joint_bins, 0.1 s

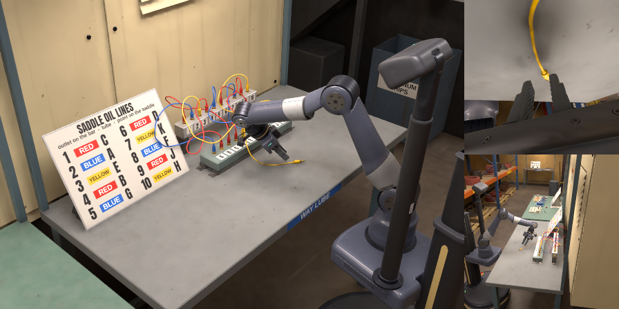R joints -28 41 68 -23 104 -36, 463 119 908, -27 -58 -77, 91 -42 0, 24. Torso joints 368. Base. Camera -729 1206 1937, 68 -49 -54, -59 -81 0

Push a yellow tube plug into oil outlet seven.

130 123 142 124 116 124 57 128 128 128 128
